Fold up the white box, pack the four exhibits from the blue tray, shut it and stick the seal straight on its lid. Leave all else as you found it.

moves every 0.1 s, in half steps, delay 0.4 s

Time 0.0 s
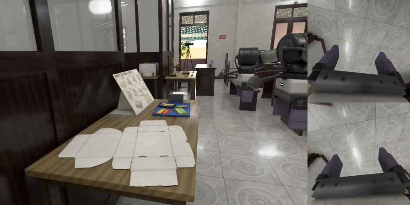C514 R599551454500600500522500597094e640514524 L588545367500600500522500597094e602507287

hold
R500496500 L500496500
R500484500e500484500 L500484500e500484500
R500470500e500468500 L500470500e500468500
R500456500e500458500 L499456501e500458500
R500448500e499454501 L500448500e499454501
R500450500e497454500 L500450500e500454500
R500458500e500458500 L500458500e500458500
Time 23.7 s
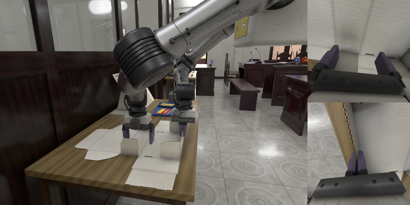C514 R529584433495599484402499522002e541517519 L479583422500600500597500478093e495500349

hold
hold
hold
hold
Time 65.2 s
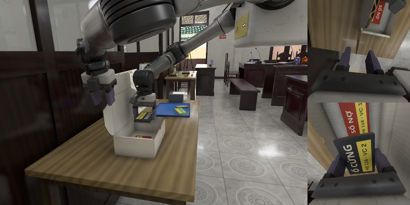C514 R486573449500600500402500522073e528503515 L457540407506597525597500478040e495481326

hold
hold
hold
R499528501e500506489
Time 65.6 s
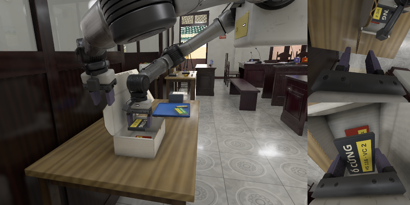C514 R484574440500600500402500522073e526505506 L457540407506597525597500478040e495481326

R499558501e504520477
R500570497
R500564497
R500548500
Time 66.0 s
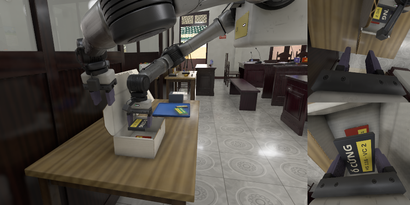C514 R483577440500600500402500522073e526505505 L457540407506597525597500478040e495481326

R499532501501500501512
R499516501
hold
hold
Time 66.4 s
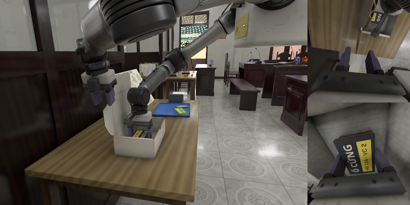C514 R484589440500600500402500522073e528510501 L457540407506597525597500478040e495481326

hold
hold
hold
hold
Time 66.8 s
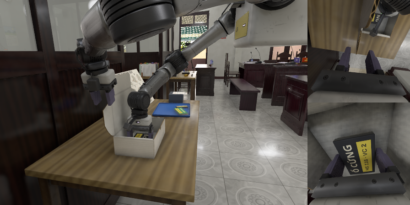C514 R483593440500600500402499522085e529512499 L457540407506597525597500478040e495481326

R500448503
R502400511
R507396543e489446576
R519420573
R529452599500500497500
R533480611500500497486
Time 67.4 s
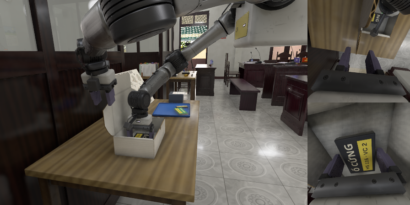C514 R484585440499600500402499522085e527508504 L457540407506597525597500478040e495481326

R536496617
R536500617
R534502616500496500500e558472588
R533500614500494500500
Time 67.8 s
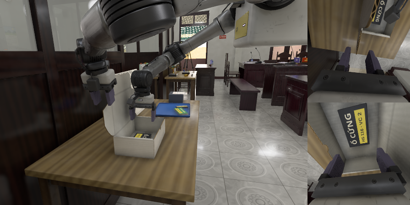C514 R488571457500600500402500522085e532500525 L457540407506597525597500478040e495481326

R534500616500490500500
R541502615500486500500
R550504609501484499500
R557506605501482499500
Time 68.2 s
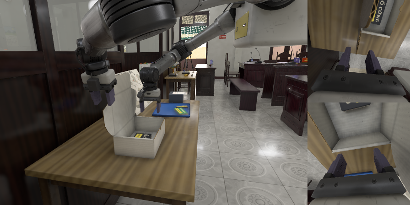C514 R496570482500600500402500520071e545495545 L457540407506597525597500478040e495481326

R564508601500482500500
R569510600500484500500
R573510596499484499500e581464542
R572510594499484499500
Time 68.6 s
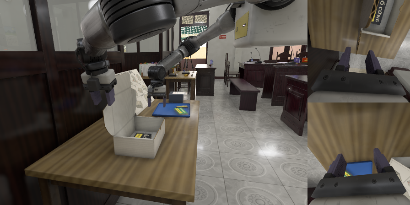C514 R504571504500600500401500511071e557490556 L457540407506597525597500478040e495481326

R572508594500484500500
R575510595501484499500
R573510596501484499500
R568510590500484500500
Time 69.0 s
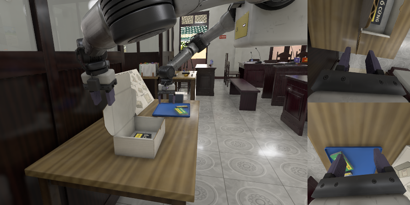C514 R521573528500600500400500497071e580482569 L457540407506597525597500478040e495481326

R543504555
R515502519
hold
R497500497
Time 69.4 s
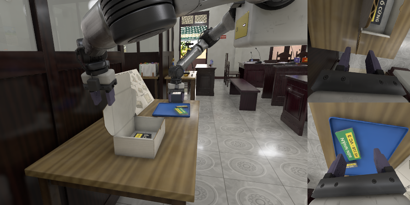C514 R537575549501600500401500484071e596475573 L457540407506597525597500478040e495481326

hold
hold
R502526482500500500504
R505552468
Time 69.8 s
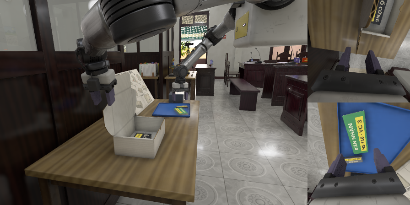C514 R541575554500600500402500482071e598474573 L457540407506597525597500478040e495481326

R508564468
R506564480e469536488
R503560492e469532488
R500550497e476526489
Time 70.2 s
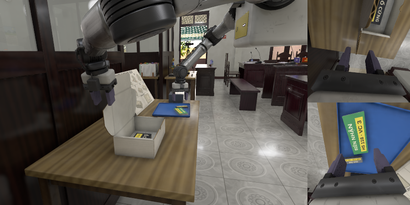C514 R541577552500600500402500482071e597475573 L457540407506597525597500478040e495481326

R501528499
hold
R499500501
R499500501500500500477
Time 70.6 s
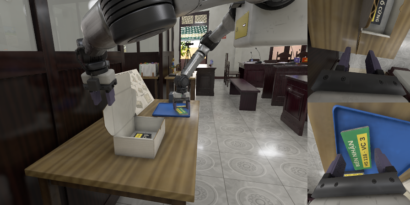C514 R542592547500600500402500482075e589485570 L457540407506597525597500478040e495481326

hold
hold
hold
hold
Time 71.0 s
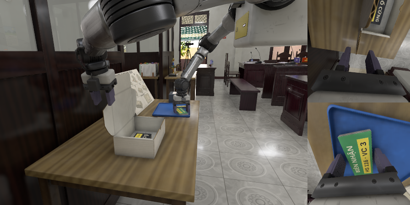C514 R542595547500600500402500482075e589485569 L457540407506597525597500478040e495481326

hold
hold
hold
hold
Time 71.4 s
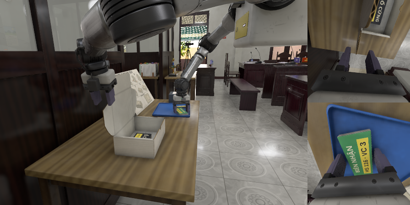C514 R542595547500600500402500482064e589485569 L457540407506597525597500478040e495481326

R500500500500500500495
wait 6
R490448490
R477402475
R455404455500506500500
R434432430500512500500
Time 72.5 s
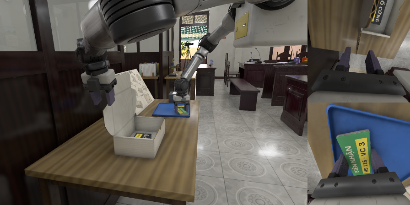C514 R542595547500600500402500482057e589485569 L457540407506597525597500478040e495481326

R421458410500516500500
R415474407500516500500e415526473
R415482407500516500500e408526466
R415484407500518500500e407528459
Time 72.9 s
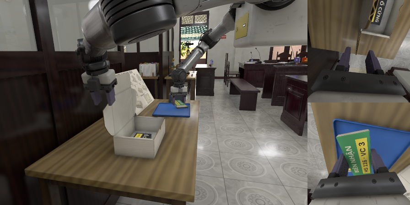C514 R534577538500600500401500486057e588480571 L457540407506597525597500478040e495481326

R421486404500518500500e410526453
R426488400500518500500
R434490394499518501500
R444494388499516501500
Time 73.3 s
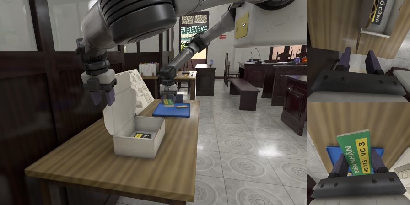C514 R515572517500600500400500499057e569486564 L457540407506597525597500478040e495481326

R454498384500516500500
R462498380500516500500
R466500379500512500500e433526417
R466502379500506500500e435520410
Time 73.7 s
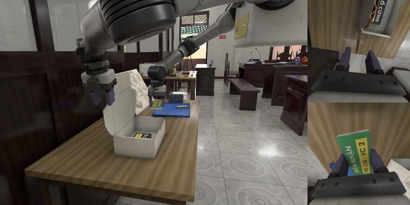C514 R500570494500600500401500513057e551493551 L457540407506597525597500478040e495481326

R466506381e442522403
R467510380499500501500e450522399
R467518380
R470520389
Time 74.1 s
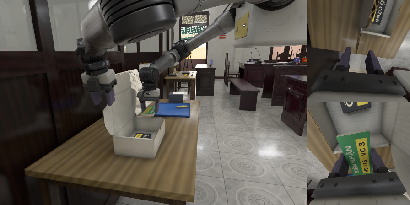C514 R492570468501600500402501521057e536499532 L457540407506597525597500478040e495481326

R481512430
hold
hold
hold
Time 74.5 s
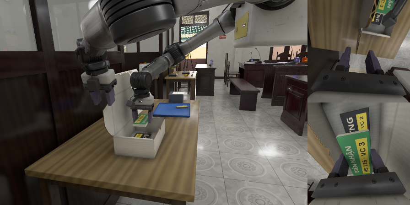C514 R485574442501600500402501522057e526504509 L457540407506597525597500478040e495481326

hold
hold
R497548503
R497588503
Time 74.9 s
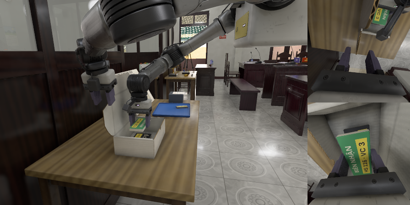C514 R484574440500600499402500522057e525504506 L457540407506597525597500478040e495481326

R501578499
R500542500500500500512
R497516503
hold
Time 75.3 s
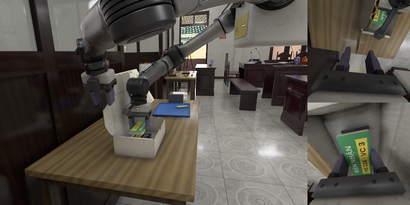C514 R483584440501600500402501522057e527509503 L457540407506597525597500478040e495481326

hold
hold
hold
hold
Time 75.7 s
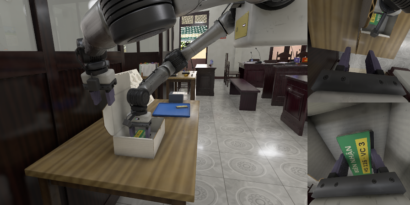C514 R483589440500600500402501521059e528511500 L457540407506597525597500478040e495481326

hold
R503450509e489472529
R506402524
R514404558
R525438589
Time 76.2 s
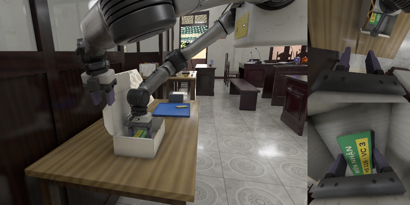C514 R483589440500600500402501522069e528511500 L457540407506597525597500478040e495481326

R534468610
R536488620500500500481e547474603
R534498621e555474599
R536502620
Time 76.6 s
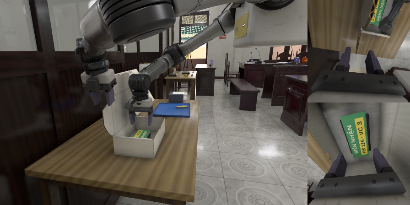C514 R487572451500600500402500522069e529502518 L457540407506597525597500478040e495481326

R537502619
R537500622501506499500
R540500619501520499500
R547504615500534500500
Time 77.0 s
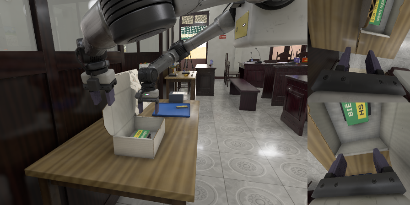C514 R494570477500600499402500521069e541497539 L457540407506597525597500478040e495481326

R554506611500542500500e583474562
R560506608500546500500e584470555
R566506606500546500500
R569508603500546500500
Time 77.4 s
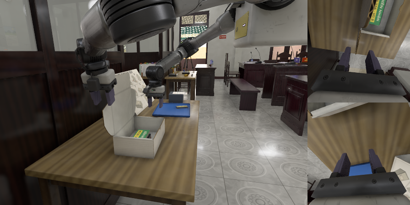C514 R504571503500600500406500535050e558492556 L457540407506597525597500478040e495481326

R569508603500546500500
R570508604500544500500
R570508604501544499500
R569508606501546499500
